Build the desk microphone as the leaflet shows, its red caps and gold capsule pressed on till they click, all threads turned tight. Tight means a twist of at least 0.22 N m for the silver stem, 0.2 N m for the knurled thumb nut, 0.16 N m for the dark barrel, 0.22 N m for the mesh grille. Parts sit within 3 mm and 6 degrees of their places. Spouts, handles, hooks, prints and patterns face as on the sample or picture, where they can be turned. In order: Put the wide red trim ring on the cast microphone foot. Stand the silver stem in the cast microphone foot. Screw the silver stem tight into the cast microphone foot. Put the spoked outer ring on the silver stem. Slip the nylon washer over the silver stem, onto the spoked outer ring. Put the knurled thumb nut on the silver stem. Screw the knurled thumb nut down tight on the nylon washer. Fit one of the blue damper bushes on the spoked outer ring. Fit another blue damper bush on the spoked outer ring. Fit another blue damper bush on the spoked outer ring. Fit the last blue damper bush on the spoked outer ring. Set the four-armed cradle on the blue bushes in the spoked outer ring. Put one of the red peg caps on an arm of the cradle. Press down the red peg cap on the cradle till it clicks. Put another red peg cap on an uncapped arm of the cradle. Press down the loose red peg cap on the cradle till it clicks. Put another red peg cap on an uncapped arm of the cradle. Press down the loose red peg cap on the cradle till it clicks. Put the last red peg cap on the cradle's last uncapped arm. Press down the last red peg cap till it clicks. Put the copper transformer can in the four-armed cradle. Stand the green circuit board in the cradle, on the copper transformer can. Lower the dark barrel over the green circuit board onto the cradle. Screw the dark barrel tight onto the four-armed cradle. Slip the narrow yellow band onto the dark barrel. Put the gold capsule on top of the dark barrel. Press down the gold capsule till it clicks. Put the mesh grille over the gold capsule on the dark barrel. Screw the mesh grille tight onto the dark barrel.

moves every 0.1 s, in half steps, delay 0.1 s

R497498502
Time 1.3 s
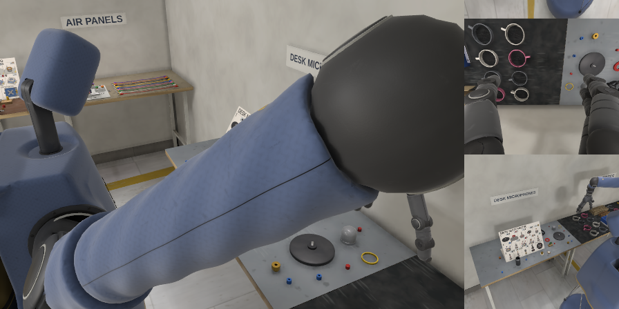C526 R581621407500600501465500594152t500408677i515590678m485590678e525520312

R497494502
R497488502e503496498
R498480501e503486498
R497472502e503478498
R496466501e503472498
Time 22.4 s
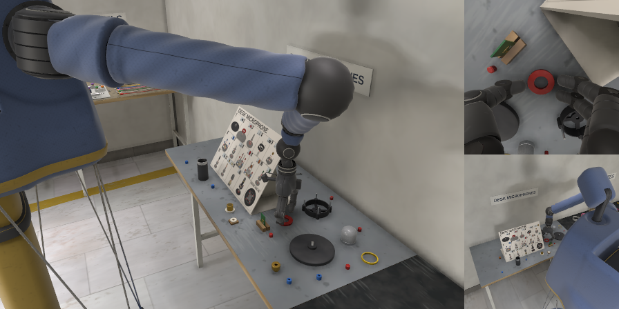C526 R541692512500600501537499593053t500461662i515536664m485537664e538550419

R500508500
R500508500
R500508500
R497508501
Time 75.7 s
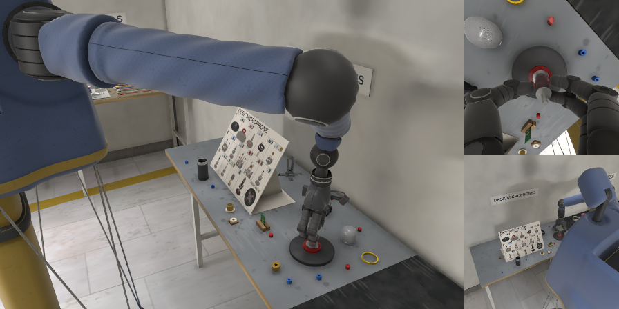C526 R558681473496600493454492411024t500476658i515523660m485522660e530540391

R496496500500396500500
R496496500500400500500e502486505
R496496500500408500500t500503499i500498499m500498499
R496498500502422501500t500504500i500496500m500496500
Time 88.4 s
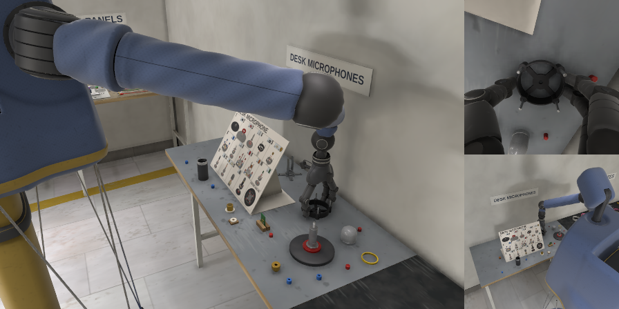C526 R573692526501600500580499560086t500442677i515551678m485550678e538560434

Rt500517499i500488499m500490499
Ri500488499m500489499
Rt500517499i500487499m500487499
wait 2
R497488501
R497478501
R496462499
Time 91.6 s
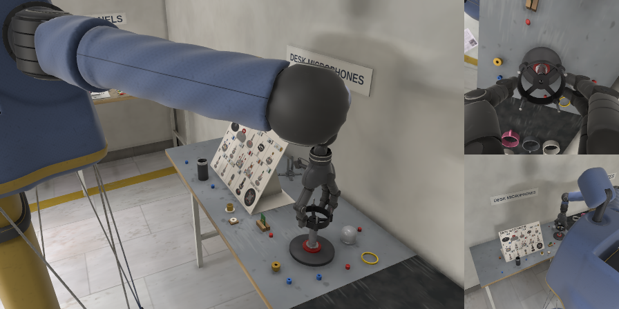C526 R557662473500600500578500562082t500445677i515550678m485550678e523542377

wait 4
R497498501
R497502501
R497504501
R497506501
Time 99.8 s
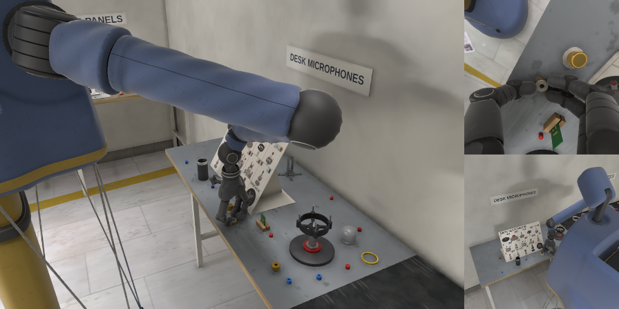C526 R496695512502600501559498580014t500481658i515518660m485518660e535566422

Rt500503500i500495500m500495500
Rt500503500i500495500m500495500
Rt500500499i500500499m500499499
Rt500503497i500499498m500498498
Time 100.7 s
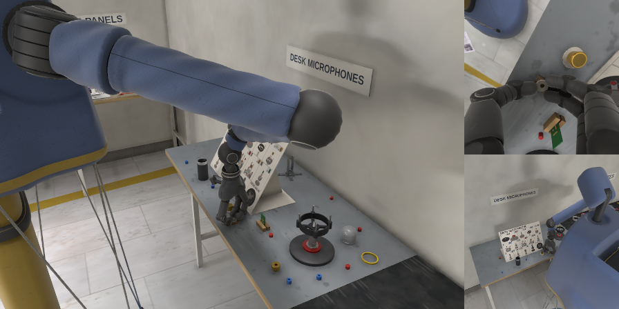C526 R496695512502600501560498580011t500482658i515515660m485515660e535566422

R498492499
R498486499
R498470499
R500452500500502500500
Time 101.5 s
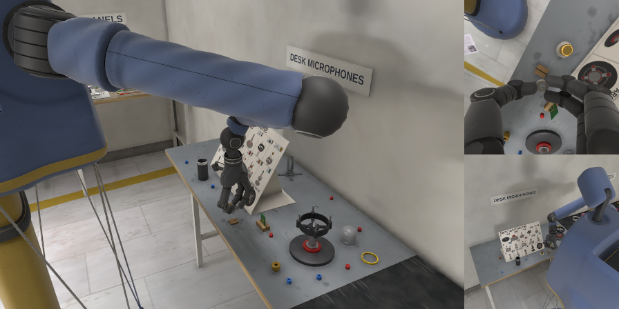C526 R499679510502600502562498578010t500482658i515515660m485515660e536558417

R576442451498510499500
R584456446500510500500
R588466441500508500500
R590468442500508500500e472470426
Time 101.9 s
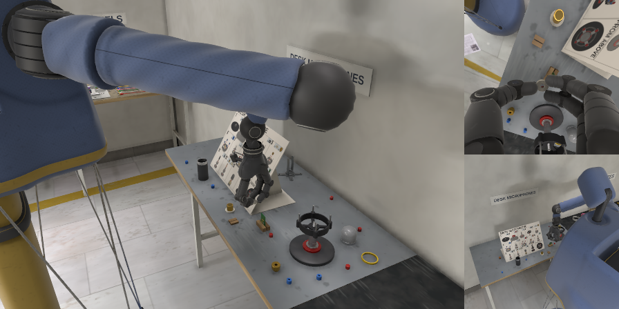C526 R516668499502600501568498574010t500482658i515515660m485515660e533547402

R589470444498510499500e475472431
R589470444498510499500e474474437
R589470444498510499500e475476442
R587470443499508497500
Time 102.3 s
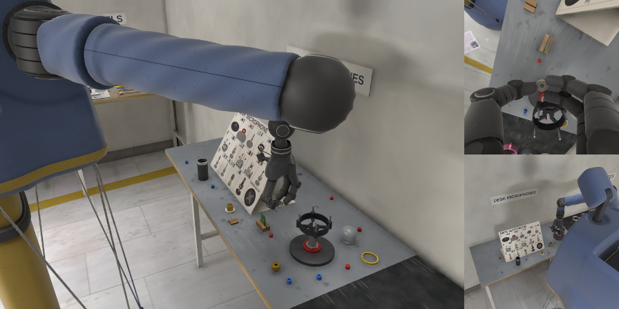C526 R535662487501600501572498569010t500482658i515515660m485515660e528541387

R584474446499508497500
R576482451501508498500
R559504462501508498500
R538526473498506499500
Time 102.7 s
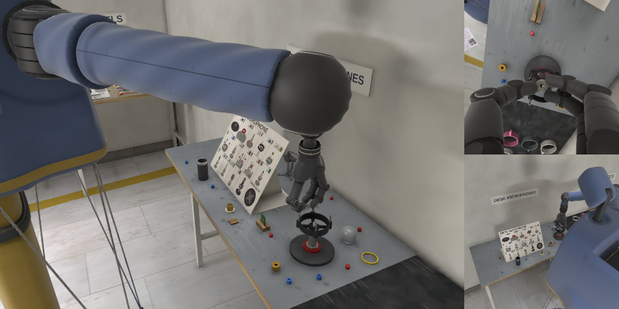C526 R553658476502600501576498565010t500482658i515515660m485515660e523538378

R519536488
R508532496499502497500
R498524499
R496514499
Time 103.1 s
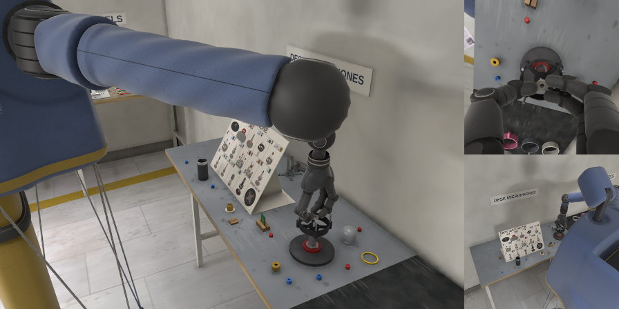C526 R557666473502600500578498563010t500482658i515515660m485515660e523541378

R496506499e501500503
hold
R497498503
hold
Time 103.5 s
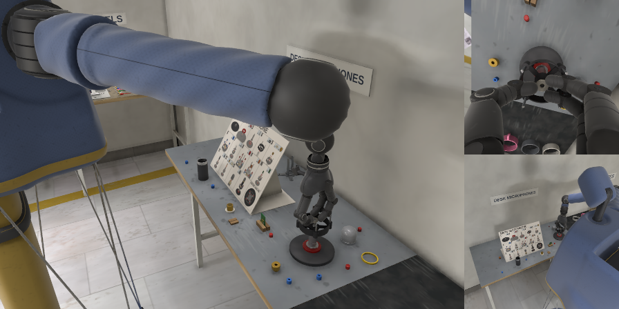C526 R557667473502600500578498563010t500482658i515515660m485515660e523541378

hold
R498496499
hold
hold
hold
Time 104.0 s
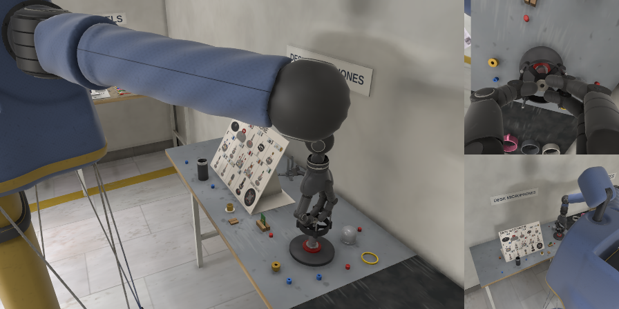C526 R557668473503600500578498563010t500482658i515515660m485515660e523541378

R497498501
R500502500
R500504500
R498506499
R496506499
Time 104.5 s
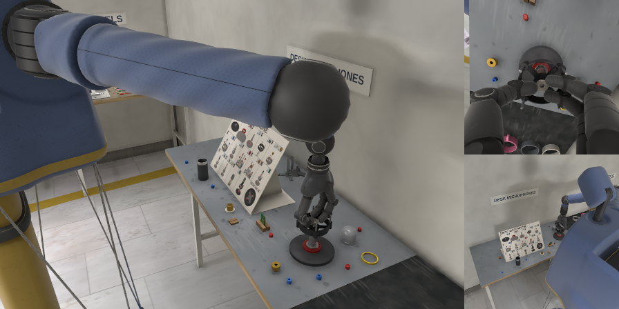C526 R558669473503600500578498563010t500482658i515515660m485515660e523541378

R496506499
R497506501
hold
R497496501
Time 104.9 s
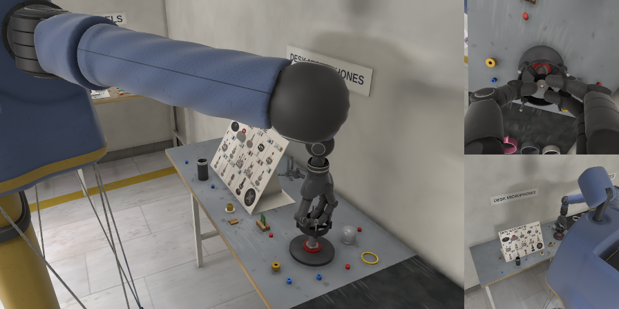C526 R558670473503600500578498563010t500482658i515515660m485515660e523542379

hold
Ri500496499m500494497
hold
hold
hold
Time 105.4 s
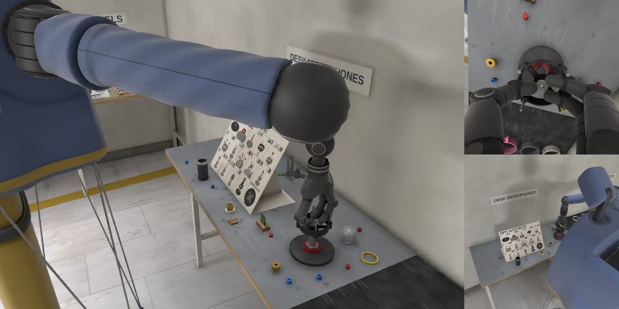C526 R558670473503600500578498563010t500482659i515515660m485515660e523542379

Rt500504498i500498499m500497498
Rt500501500i500499500m500499500
Rt500499500i500501500m500501500
Rt500497500i500503500m500503500
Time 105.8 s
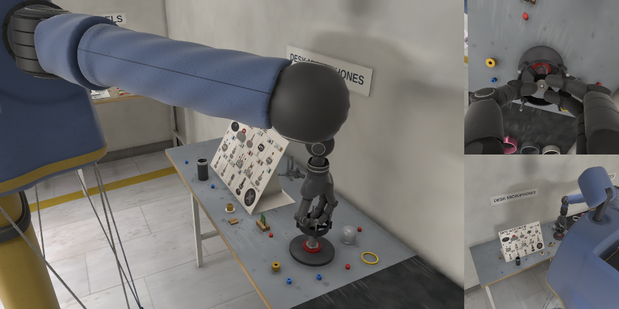C526 R558670473503600500578498563011t500482659i515515660m485515660e523542379

Rt500496500i500504500m500504500
Rt500497500i500503500m500503500
hold
hold
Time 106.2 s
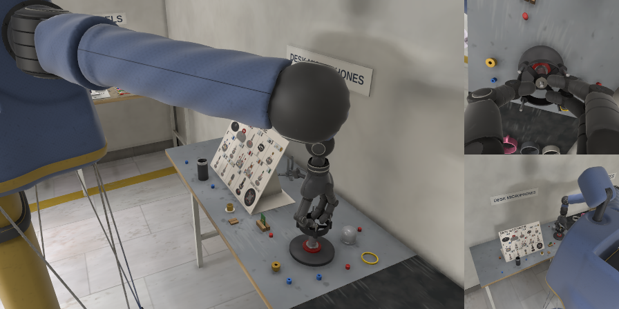C526 R558670473503600500578498563018t500478659i515518660m485518660e523542379

R497494501
R497484501
R496470500i500501500m500501500
R497456501t500501500
R497448501
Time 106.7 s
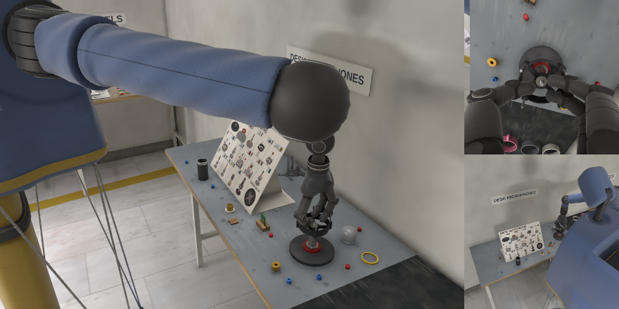C526 R557667473503600500578498563018t500478659i515519660m485518660e523541378

R497448501
R497458501t500501500
R497466501
R497476501
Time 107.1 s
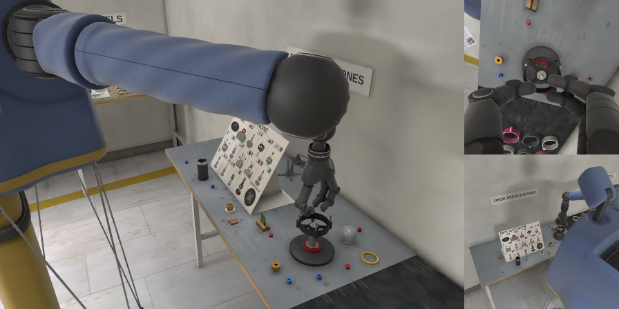C526 R557658473503600501578497563018t500479659i515519660m485519660e522538376

hold
hold
hold
R498496499t500498501i500501501m500501501
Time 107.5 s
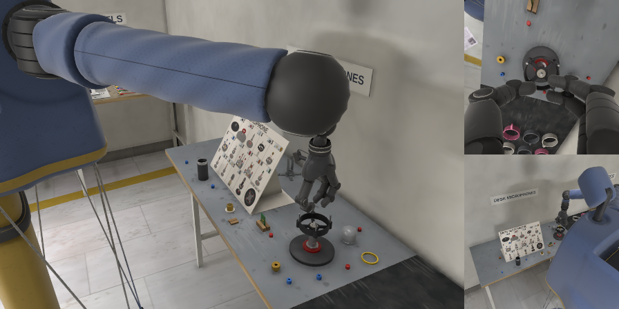C526 R558655473503600500578498563017t500480659i515519660m485519660e522537376

Rt500487512i500513511m500513511
Rt500462521i500538520m500538520
Rt500441517i500559517m500559517
Rt500449507i500555506m500555506
Rt500466498
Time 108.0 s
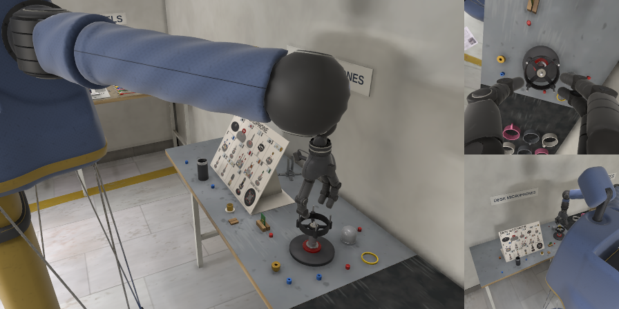C526 R558655473503600500578498563089t500443680i515555681m485555681e522537376

Rt500484496i500515496m500515496
Ri500505498
Rm500503499
R496492500500494500500t500506500i500494500m500493500
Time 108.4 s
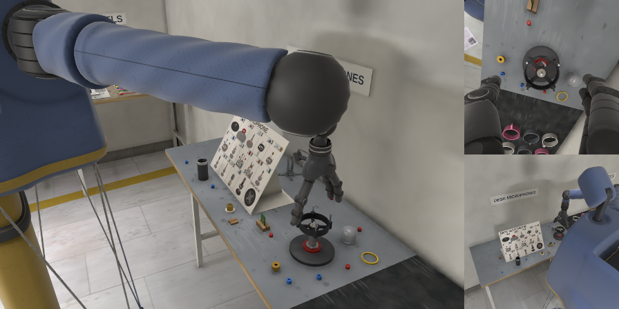C526 R558655473503600500578498563152t500409677i515590678m485589678e522537376

R492482499500480500500t500512500i500488500m500487500
R486478493500464500500t500511500i500489500m500488500e491488484
R470488483500448500500t500509499i500490499m500489499e487490478
R458500476499436502500t500507500i500489500m500489500e483498472
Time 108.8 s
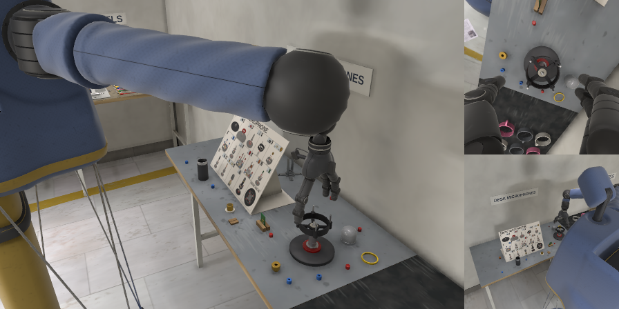C526 R557653472502600501569498573137t500419677i515579679m485578678e521536374

R453512472499432502500t500506500i500489500m500488500e480502469
R455514473499432502500t500506500i500488500m500487500
R453518472499432502500t500507500i500489500m500488500
R455518472499432502500t500508500i500489500m500488500
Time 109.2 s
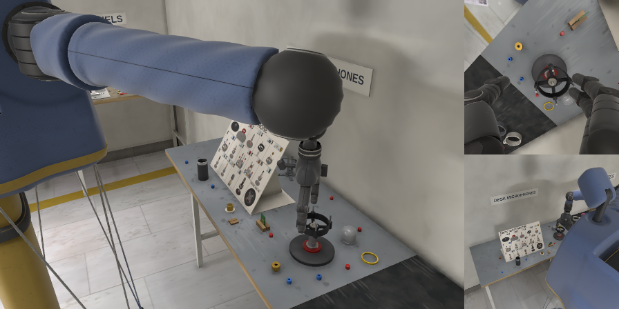C526 R548655466501600501527499596115t500428677i515566678m485564678e517535368

R454516474500432500500t500508500i500488500m500488500
R454520474500432500500t500509500i500488500m500488500
R457524473500434500500t500509500i500488500m500488500e481504478
R460528476499432502500t500509499i500488500m500488500e485502482
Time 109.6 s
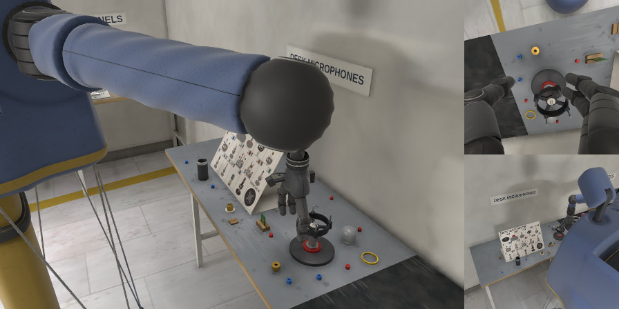C526 R539659460501600501478499597091t500437677i515552678m485549678e513537362

R463534480500432500500t500509500i500488500m500488500e488504487
R466540481498432499500t500509500i500488500m500488500
R472542483500432500500t500512500i500488500m500489500
R477546487500432500500t500512500i500495500m500495500
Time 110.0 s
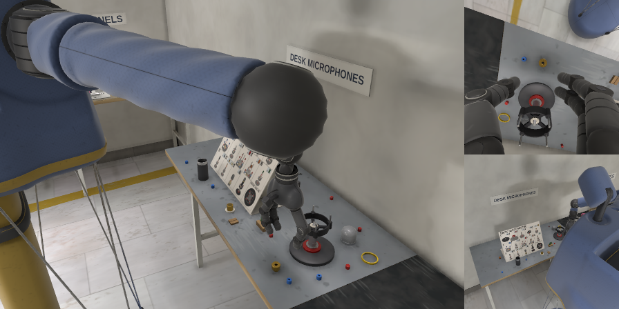C526 R532667456500600500434500575065t500449677i515538678m485535678e511538360

R482548491500432500500t500512500i500495500m500496500
R489546496501438498500t500512500i500496500
R493538497501456498500t500504500i500499500m500499500
R494528498501474498500t500503499i500495499m500496499
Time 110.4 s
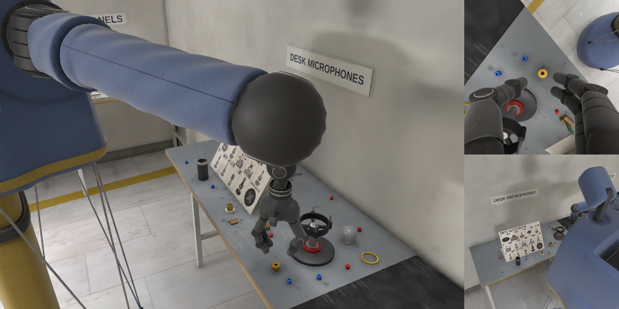C526 R528678454500600500406500535043t500463677i515530678m485529678e511541360

R496518500500488500500t500506500i500499500m500499500
R497510501t500504499i500497499m500498499
R497504501t500501500i500501500m500501500e503498503
Rt500501500i500499500m500499500
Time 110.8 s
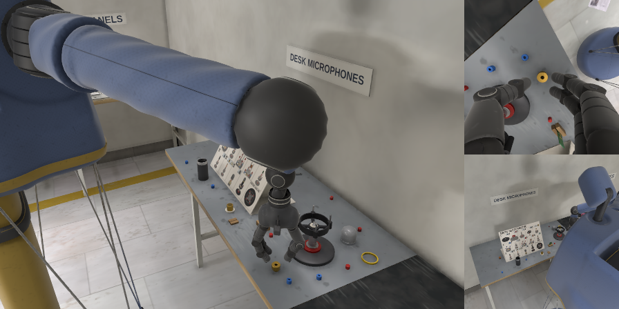C526 R528683453500600500403500524035t500469676i515527678m485527678e512543361

R497498501t500505499i500496500m500497500
Rt500500501i500501500m500501500
Rt500501500
Rm500502501
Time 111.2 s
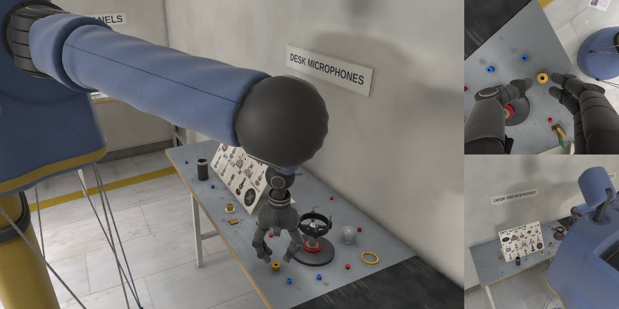C526 R528683453500600500403501524032t500471676i515526678m485526677e512542362

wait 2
R497504501
R498510499
R498522499
R498528499
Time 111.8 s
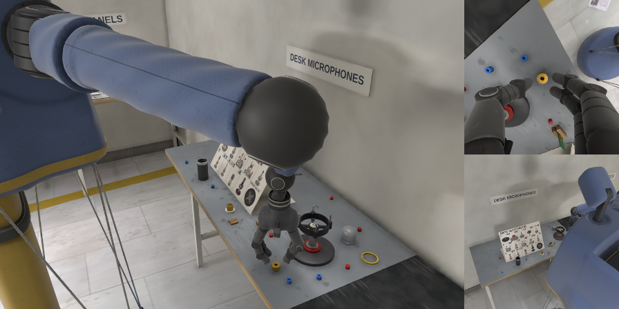C526 R528685453500600500403500524034t500471676i515528678m485527678e512543362

R498528499
R498520499
R498512499
R496504500
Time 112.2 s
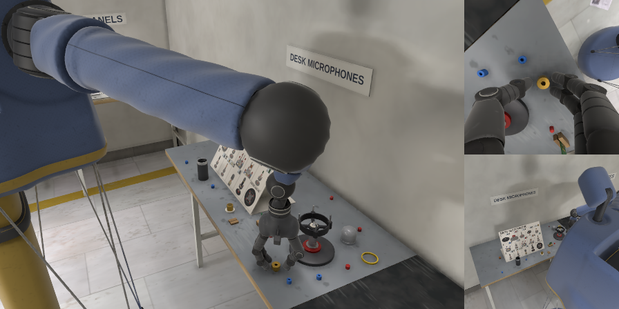C526 R528691453500600500403500524034t500471676i515528678m485527678e513545364

R497500501
R497498501
Rt500503500i500497500m500495499
Rt500504500i500496500
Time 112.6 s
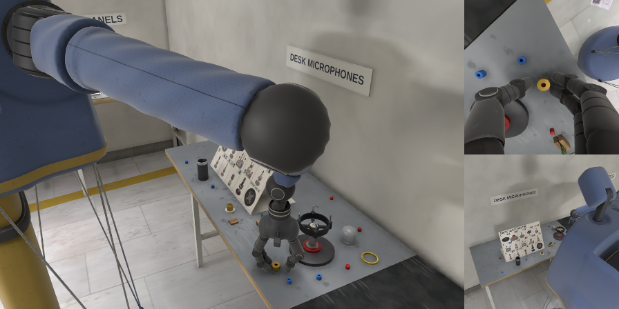C526 R528692453500600500403501524034t500471676i515528678m485527678e513546364

Rt500504500i500496500m500495500
Rt500504500i500496500m500496500
Rt500504500i500496500m500496500
Rt500504500i500496500m500495500
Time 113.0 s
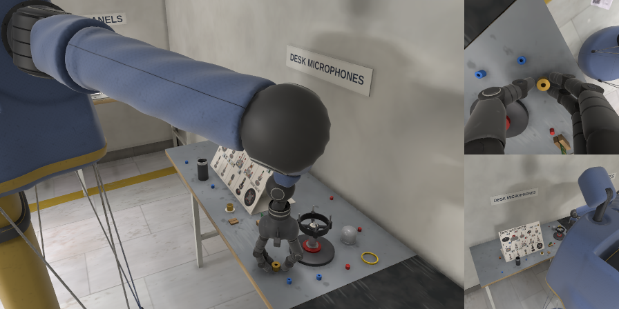C526 R528692453500600500403501524023t500476676i515523678m485521678e513546364

Rt500504500i500496500
Rt500504500i500496500m500499500
Rt500499500i500496500m500501500
Rt500501500i500501500m500499500
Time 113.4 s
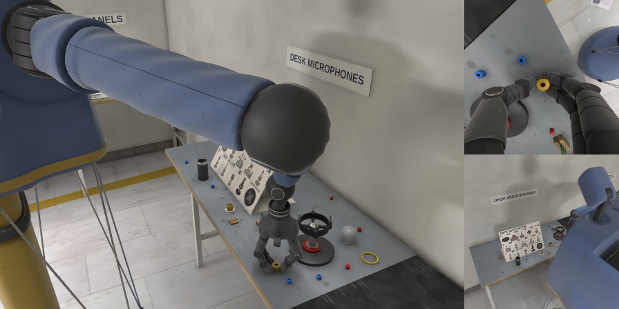C526 R528692453500600500403501524017t500479677i515519678m485519678e513546364

Rt500505498i500498499m500495498
Rt500509497i500495498m500492498
Rt500507497m500494498
Rt500507497i500494498m500494498
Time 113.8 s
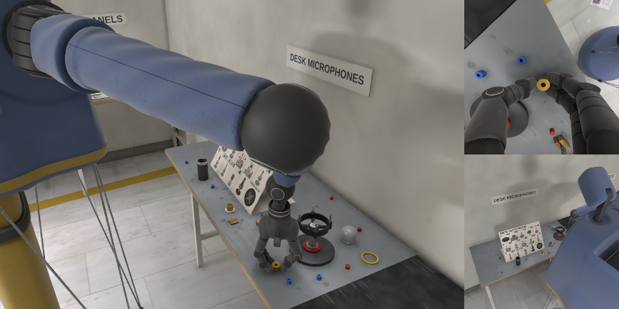C526 R528692453500600500403501524015t500480676i515519678m485518678e513546364

Rm500494498
Rt500507498m500493498
Rt500508498i500494498
R497496501
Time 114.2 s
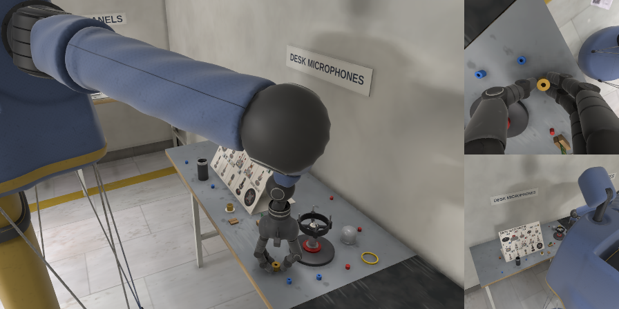C526 R528692453500600500403501524015t500481676i515518678m485518678e513546364

R497492501t500508497
R497484501
R497472501500492500500t500509497i500493498m500492497
R498462499500482500500
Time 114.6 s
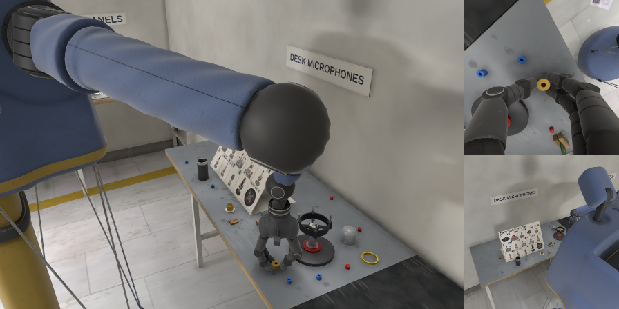C526 R528690453500600500403501523015t500481676i515518678m485518678e513545364

R500450500500462500500
R501440503500442500500t500510496i500492497m500491497e492474486
R504432506500428500500
R509430510500422500500
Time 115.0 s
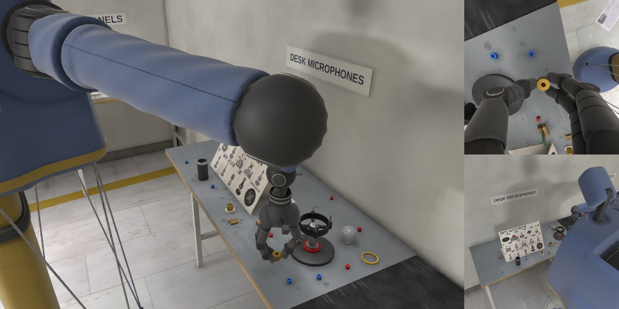C526 R529680453501600500400501491014t500481676i515518678m485518678e511542361

R513432511499420502500
R518434515499420502500
R525438520498422499500
R530442524498422499500e514478514
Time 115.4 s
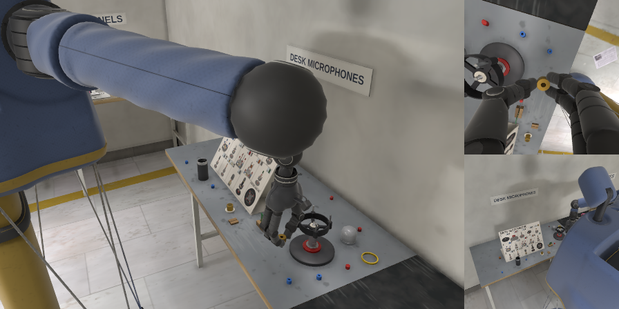C526 R532666456500600500422500438014t500481676i515518678m485518678e510537359

R536450528500420500500
R543456533500420500500
R548466537498420499500
R549474540498422499500
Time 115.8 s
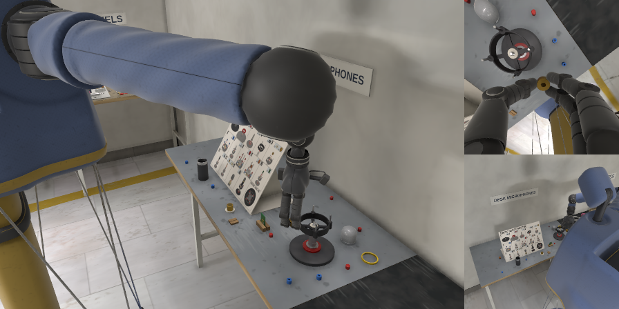C526 R541656462500600500469500405014t500481676i515518678m485518678e514534364

R552480538498422499500e532488546
R552482538500422500500
R546496536500426500500
R536514528501432498500
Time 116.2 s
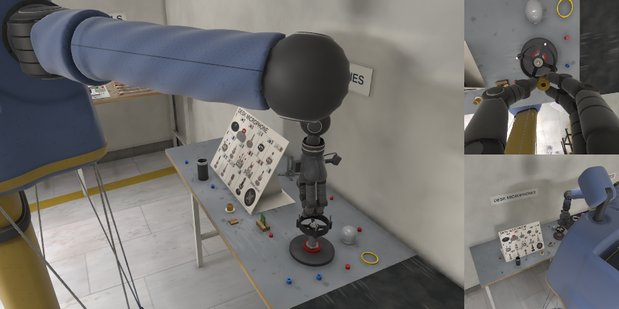C526 R552653470500600499525499403014t500481676i515518678m485518678e520531373

R523526519501442498500
R510530508501452498500
R503526503501470498500e507502511
R499518502501488498500e502502505
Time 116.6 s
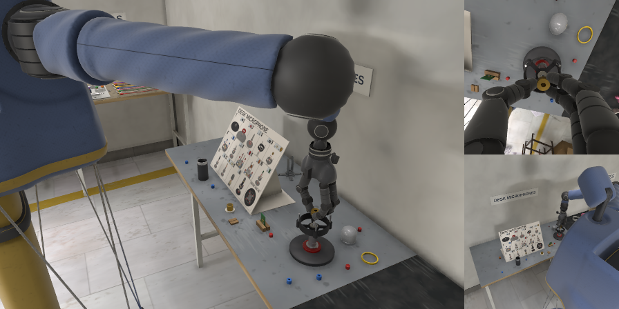C526 R557659473501600500560499420014t500481676i515518678m485518678e524533379

R497510503
R496508500
R496504500500500500500
R498500499
